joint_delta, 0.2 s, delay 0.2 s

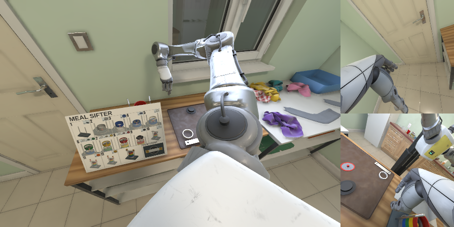R joints 74 85 -90 67 -54 107 30, 492 -528 217, 0 0 -100, -82 58 0, 16, tips 15 28 135, 17 71 136, 7 47 80, -11 43 71. L joints 14 81 20 132 80 -94 42, 490 448 372, 0 0 -100, -100 0 0, 104, tips 9 10 133, 25 -112 135, 6 -113 135, -11 -113 131. Torso joints 704. Base. Head -51 45. Camera 105 -64 625, 44 -55 -71, -78 -62 0

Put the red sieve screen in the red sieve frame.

R431594461572494428419492t500507499i500493499m500499500r500500499 L500500498500498501500500 T501 B500500500 E501500
